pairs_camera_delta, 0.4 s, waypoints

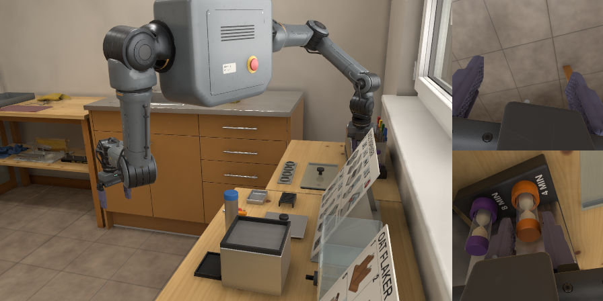R 534 3 1546, 15 84 53, -90 -10 41, 33. L -418 188 1476, 4 95 31, 68 -26 69, 94. Base. Camera 613, -4 -95 -31

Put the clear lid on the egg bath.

R: position x=-1 y=-9 z=-5 rotation rx=+0.0 ry=+0.1 rz=+0.0 grip=+7 | L: position x=+0 y=+0 z=+0 | base forward=+0 left=+0 turn_left=+0.0
